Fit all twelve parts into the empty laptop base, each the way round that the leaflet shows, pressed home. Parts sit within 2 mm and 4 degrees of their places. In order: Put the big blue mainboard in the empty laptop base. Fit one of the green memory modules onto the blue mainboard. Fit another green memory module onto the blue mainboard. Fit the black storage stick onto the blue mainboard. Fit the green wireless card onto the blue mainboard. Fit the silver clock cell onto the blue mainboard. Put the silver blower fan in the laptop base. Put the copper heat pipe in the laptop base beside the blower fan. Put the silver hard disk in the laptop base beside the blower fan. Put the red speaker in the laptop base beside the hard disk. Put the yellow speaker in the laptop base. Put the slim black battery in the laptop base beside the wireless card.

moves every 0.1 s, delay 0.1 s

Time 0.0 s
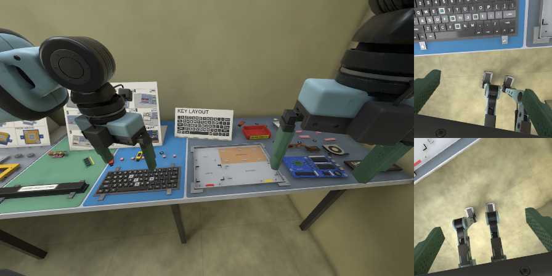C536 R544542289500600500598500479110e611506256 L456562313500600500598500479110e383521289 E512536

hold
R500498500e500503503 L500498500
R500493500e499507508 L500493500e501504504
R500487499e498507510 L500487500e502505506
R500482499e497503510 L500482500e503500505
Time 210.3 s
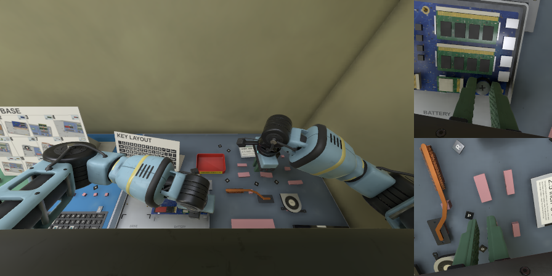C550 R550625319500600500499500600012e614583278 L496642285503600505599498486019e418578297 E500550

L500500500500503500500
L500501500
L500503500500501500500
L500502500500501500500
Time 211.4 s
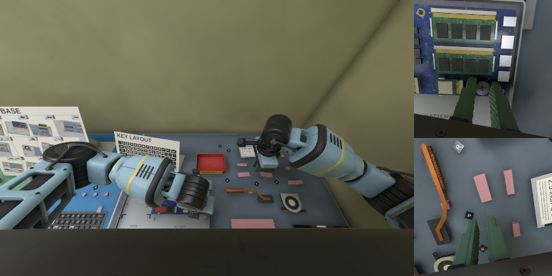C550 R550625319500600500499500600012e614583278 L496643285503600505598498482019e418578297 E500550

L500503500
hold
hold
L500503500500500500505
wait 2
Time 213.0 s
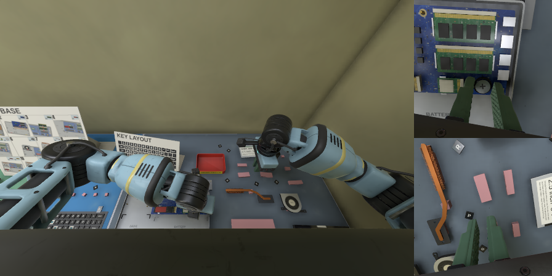C550 R550625319500600500499500600012e614583278 L496642285503600505598498482024e418576297 E500550

L500500500
hold
L500500499499500500500
L500500498496500500500
L499501498496500501500
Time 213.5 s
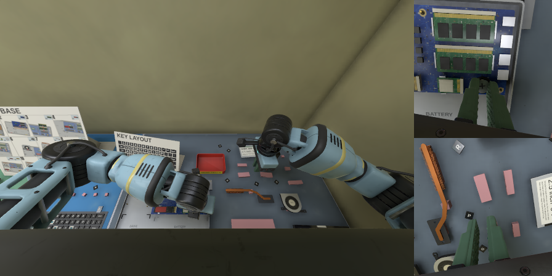C550 R550625319500600500499500600012e614583278 L496642285503600505598498482012e418576297 E500550

L499502498497500501500
L500505499498500500500
L500507500
L500510500
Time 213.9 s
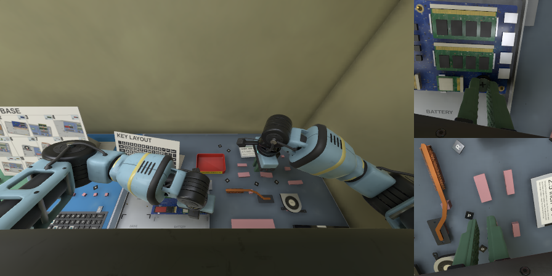C550 R550625319500600500499500600012e614583278 L496643284502600500598498482012e418577297 E500550

L500514500
L500515500
hold
L500513500
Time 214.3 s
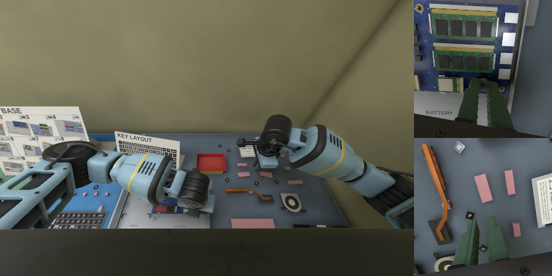C550 R550625319500600500499500600012e614584278 L496643285502600500598498482012e419577297 E500550

L500508500499500500500
L500501500
L500494500
L500486500
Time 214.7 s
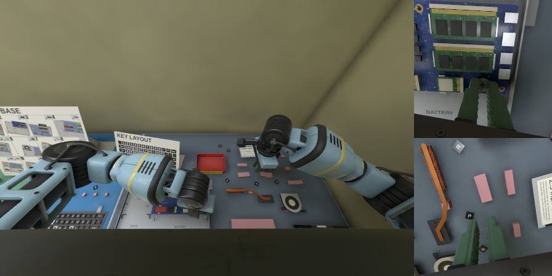C550 R550625319500600500499500600012e614583278 L496643284502600499598498482012e418577297 E500550

L500482500
L500487500
L500494500
hold
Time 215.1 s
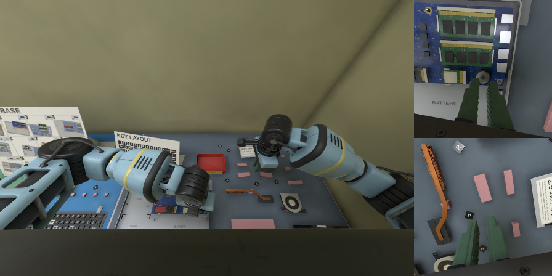C550 R550625319500600500499500600012e614583278 L495637284502600499598498482012e418575298 E500550

hold
hold
L500496500
L500491500e501493504
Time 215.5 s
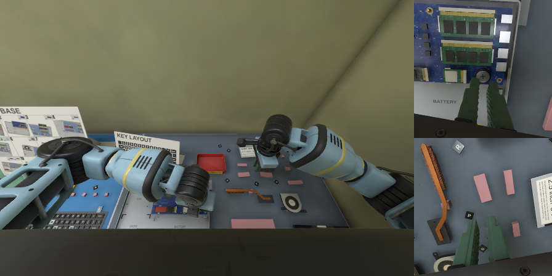C550 R550625319500600500499500600012e614583278 L495636284502600499598498482012e418574298 E500550

Re501497501 L500489500e501491504
L500491500
L500494500
hold
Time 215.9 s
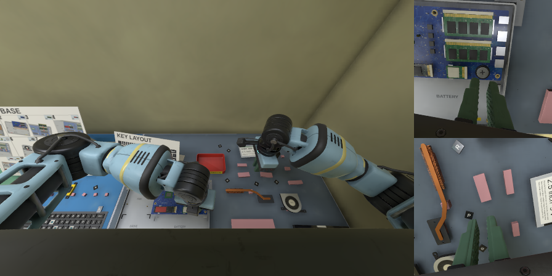C550 R550625319500600500499500600012e614583278 L495632284502600499598498482012e418571299 E500550

hold
hold
B500502500
B499506500
B498511500
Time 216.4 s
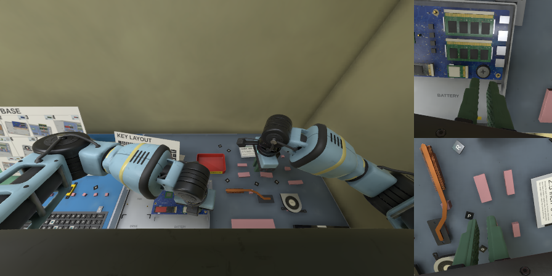C550 R550625319500600500499500600012e614583278 L495632284502600499598498482012e418571299 E500550

B497517500
B497522500
B496527500
B495530501
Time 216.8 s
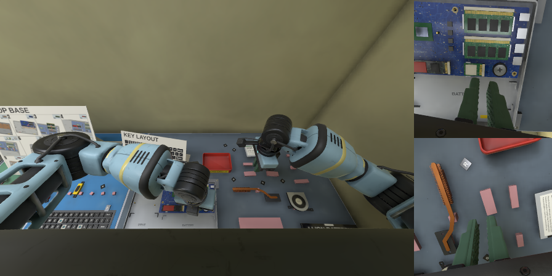C550 R550625319500600500499500600012e616583278 L495632284502600499598498482012e419571300 E500550

B495533501
B495534500
B495535500
B494534500
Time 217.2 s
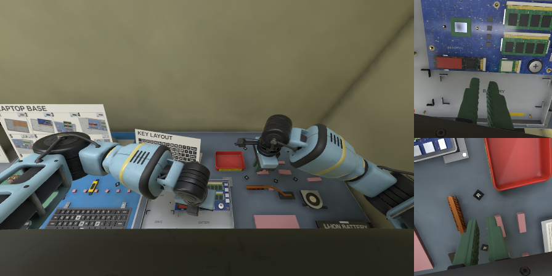C550 R550625319500600500499500600012e614583278 L495632284502600499598498482012e418571299 E500550

B494533500
B495530500
B496527501
B497523501
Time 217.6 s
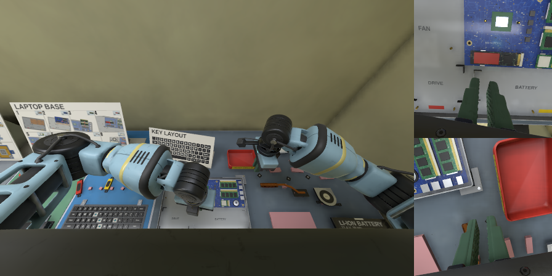C550 R550625319500600500499500600012e616583278 L496632284502600499598498482012e420571300 E500550

B498518500
B498512500
B499506500
hold
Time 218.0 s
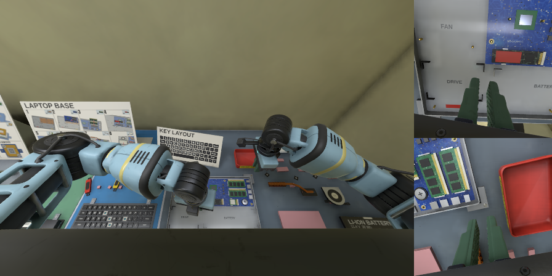C550 R550625319500600500499500600012e615583278 L496632284502600499598498482012e419571299 E500550

hold
hold
hold
hold
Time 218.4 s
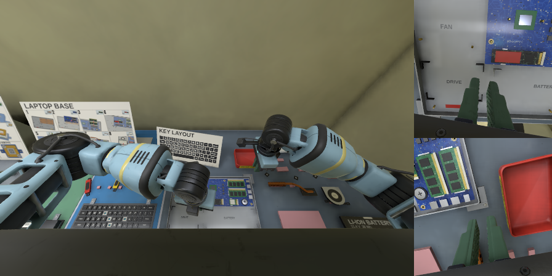C550 R550625319500600500499500600012e614583278 L495632284502600499598498482012e418571299 E500550

R507501498500496500540 L496496500
R516501496500491500540 L489492501
R527502494500485500540 L475492502
R537503491500479500540 L462494503
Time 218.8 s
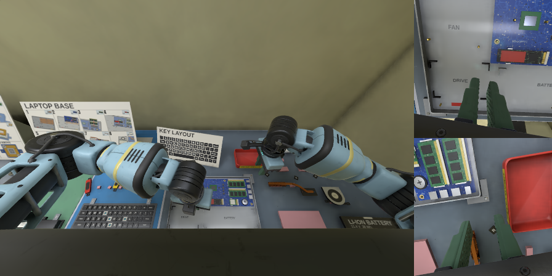C550 R555626318500600500490500599038e617582276 L492630284502600499598498482012e415570299 E500550

R544504489500474500540 L453496503
R548504488500472500537 L450496503e450485477
R549504488500472500500 L449495503500500501500e451482474
R549504488500472500500 L449495503e453483469
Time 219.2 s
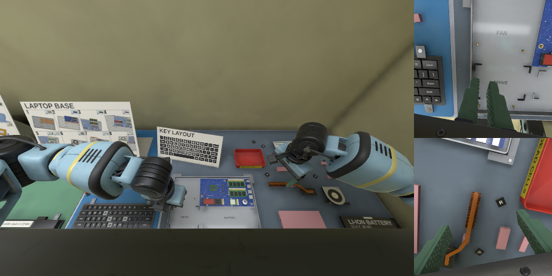C550 R577628313500600500448500585096e634571260 L468627286502600500598498482012e390563288 E500550

R549504488499472500500 L449496503e454484463
R549504488500472500500 L449496504e458483459
R549504488500471500500 L449496504e462483456
R550504488500471499500 L449496503e466484453
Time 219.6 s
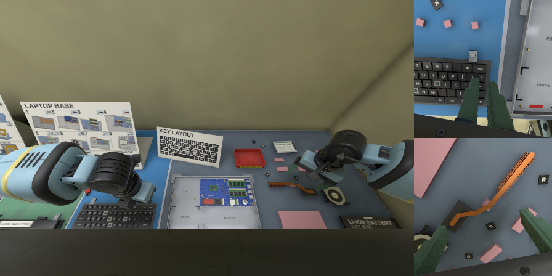C550 R596629308500600500420500560096e642563249 L448626288501600500598499482012e375557275 E500550

R549504488500472499500 L450495503e472484453
R548504488500472500500 L450495504
R546504489500474500500 L452496504
R540504491500477500500 L458497503
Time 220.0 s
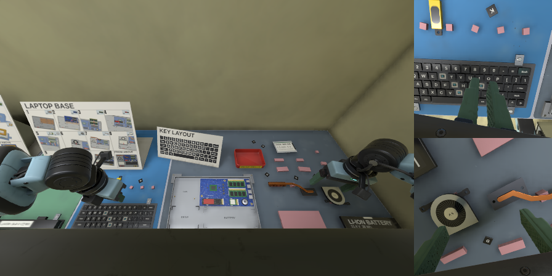C550 R618631303500600500402500521096e647552237 L426624290501600500598499482012e361550254 E500550

R527507494500484500500 L472503502500500501500
R514510497500492500500 L485508500
R505507499500497499500 L494506500
hold
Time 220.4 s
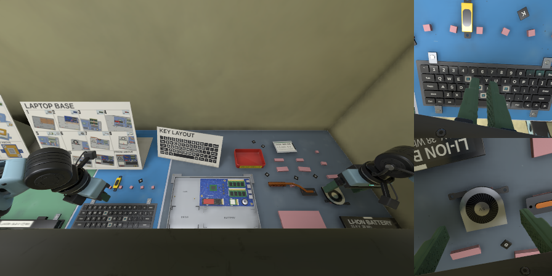C550 R628634300500600500400500501096e648547233 L415625290500600500598500482012e358548243 E500550

R499500500500500500500 L500500500
hold
hold
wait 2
L501500501
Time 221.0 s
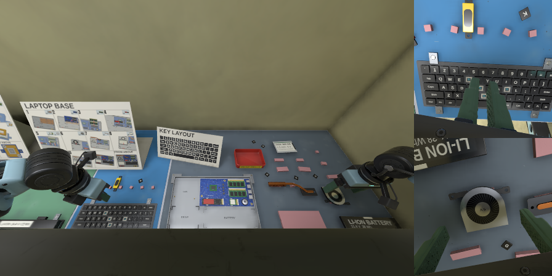C550 R628635300500600501400500501096e648547233 L415625290500600500598500482012e358548243 E500550

hold
hold
hold
R499507500499500500480
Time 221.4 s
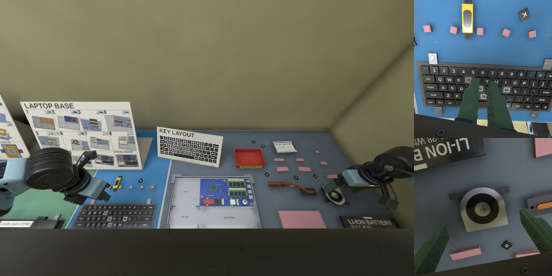C550 R628635300500600501400500501096e648547233 L415625291500600500598500482012e358548243 E500550

R499514500
R499516500500500501500
R500514500
R499511500
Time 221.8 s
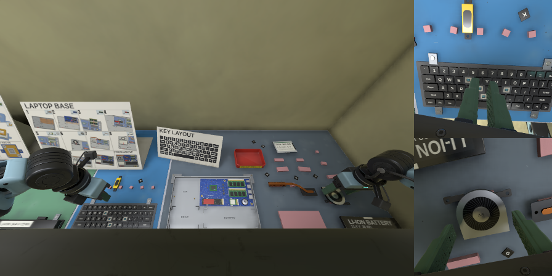C550 R628640301499600500400499501076e647550234 L415625291500600500598500482012e358548243 E500550

R500507500
R500504500
R500501500
hold
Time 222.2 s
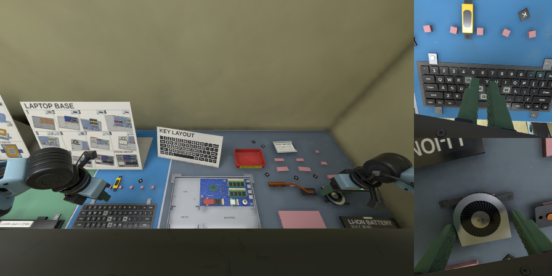C550 R627643301499600500400499501076e647552235 L415625291500600500598500482012e358548243 E500550

hold
hold
R500500500500500500481
hold
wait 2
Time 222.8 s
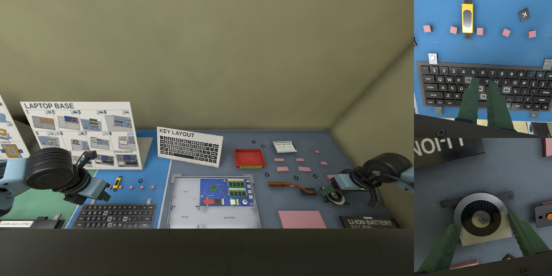C550 R627643301499600500400499501067e647552235 L415625291500600500598500482012e358548243 E500550

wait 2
R499492500
R495484500
R483478501
R469477501
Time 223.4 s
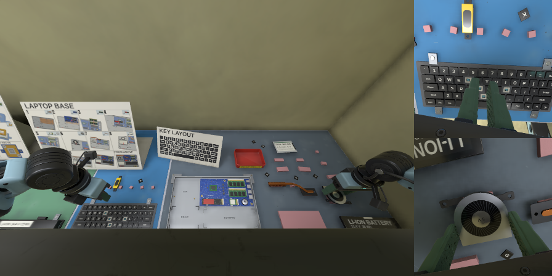C550 R626639301499600500400499501067e647550234 L415625291500600500598500482012e358548243 E500550

R457484502
R449495502
R446500502
R445501502e490524526
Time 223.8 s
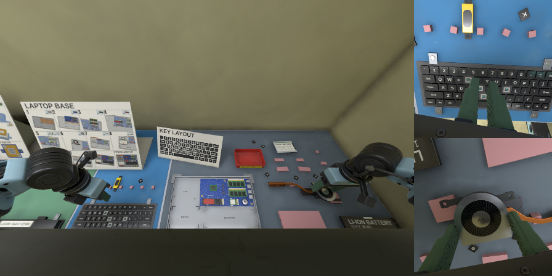C550 R609633301500600500400500501067e647554238 L415625291500600500598500482012e358548243 E500550

R445500501
R445500501
R445501501
R445500502
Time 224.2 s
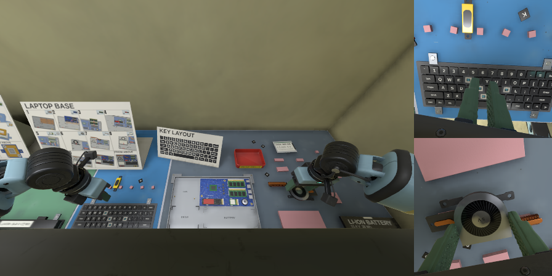C550 R585633302500600500400500501067e641565250 L415626291500600500598500482012e358548243 E500550

R445500502
R445500502
R445500501
R445500501e460521534
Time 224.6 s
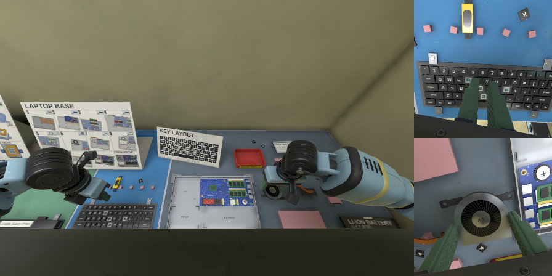C550 R560633302500600500400500501067e628579265 L415626291500600500598500482012e358548243 E500550

R445500502
R445500502500499500500
R446500501
R446500501e453505526
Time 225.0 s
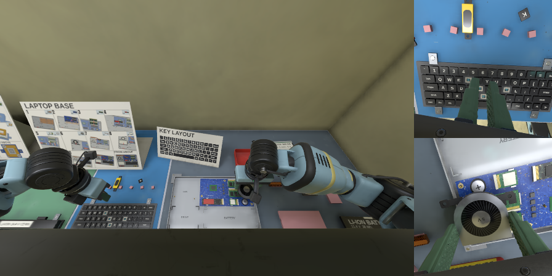C550 R533633303500600500400500500067e603589281 L415625291500600500598500482012e358548243 E500550

R445500501e453497527
R445500502e450499522
R446500501
R446500501
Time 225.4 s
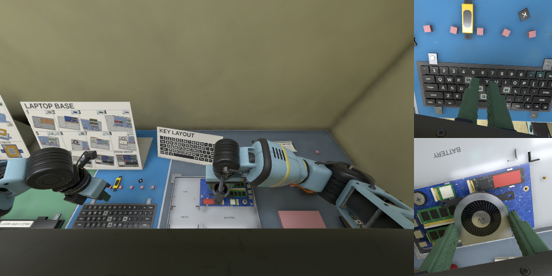C550 R512633303500600500400500500067e587589290 L415626291500600500598500482012e358548243 E500550

R446500502
R448501502
R458509501
R469517501
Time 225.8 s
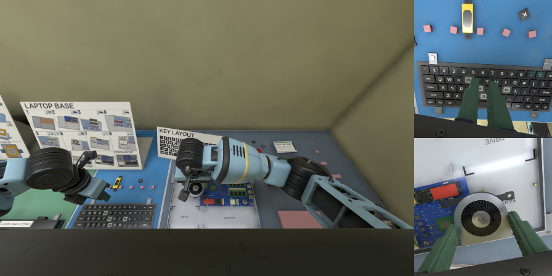C550 R488633304500600499400500500067e564589293 L415625291500600500598500482012e358548243 E500550

R484520501
R494517500
R500510500
hold
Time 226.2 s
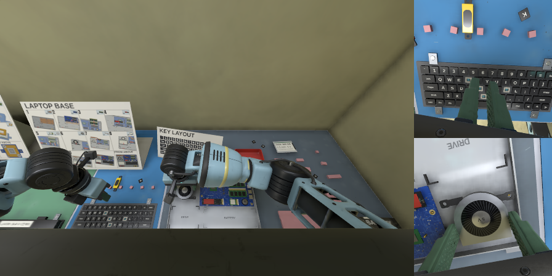C550 R479641304500600500400500500067e555591291 L415625291500600500598500482012e358548243 E500550

R501501500
hold
R500500500
hold
R500500500
R499502501
R499504501
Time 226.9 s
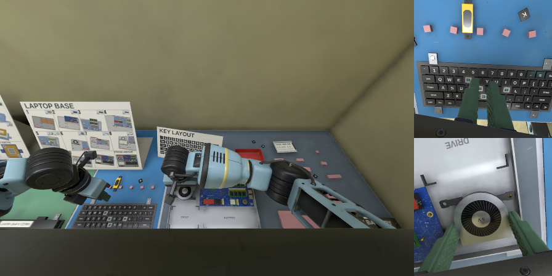C550 R479642304500600500400500500067e555591291 L415625291500600500598500482012e358548243 E500550

R499505501
R499504500
R500504499
R500504500
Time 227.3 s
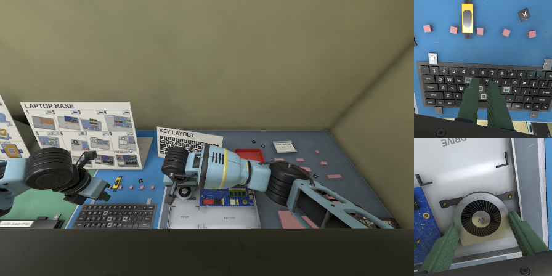C550 R479644305500600500400500500067e555592291 L415625291500600500598500482012e358548243 E500550

hold
hold
R500501500500500500510
R500501500500500500505
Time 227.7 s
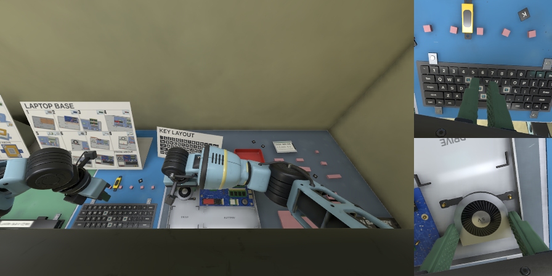C550 R479644305500600500400500500067e555592291 L415625291500600500598500482012e358548243 E500550

hold
R500500500
R500497500
R500491500
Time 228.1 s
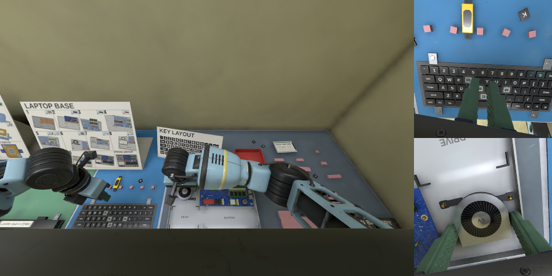C550 R479644305500600500400500500072e555592290 L415625291500600500598500482012e358548243 E500550

R500487500
R500485500
R500488500
hold
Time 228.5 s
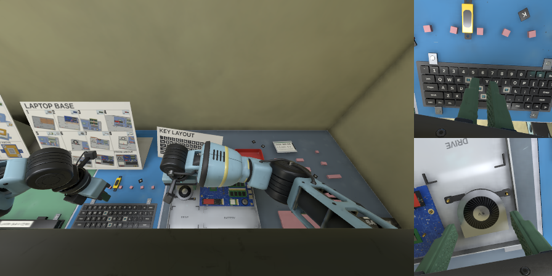C550 R479639305500600500400500500072e555590292 L415625291500600500598500482012e358548243 E500550

hold
hold
R502493500500500500474
R507487500500499500500
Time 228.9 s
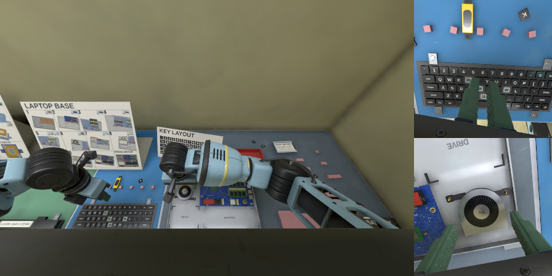C550 R479638304500600500400500500071e555590292 L415625291500600500598500482012e358548243 E500550

R521487500500495500500
R535491499500490500500
R543495499500486500500
R546498499499484500500
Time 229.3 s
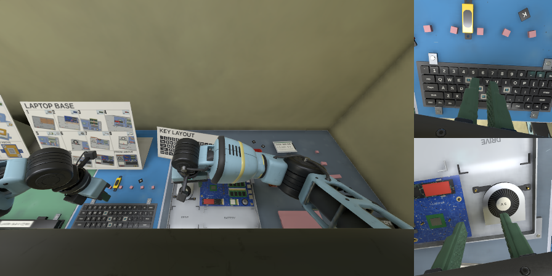C550 R490633304499600500401499489046e564588294 L415625291500600500598500482012e358548243 E500550

R547499499499483499500
R547499499500482499500
R547499499500482500500
R547500498499483500500
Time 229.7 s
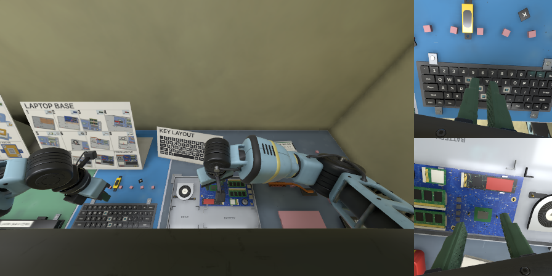C550 R511632304500600500407500463046e585586293 L415625291500600500598500482012e358548243 E500550

R547500498499483500500
R547499499500483499500
R546499499500483499500
R547499499500483500500
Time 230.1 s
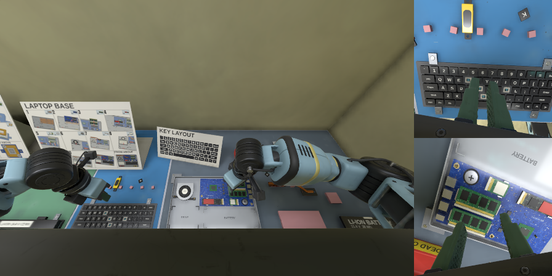C550 R532632303500600500420500440046e605580287 L415625291500600500598500482012e358548243 E500550

R547499499500483500500
R547499499500483500500
R547499499499482500500
R547499499499482500500
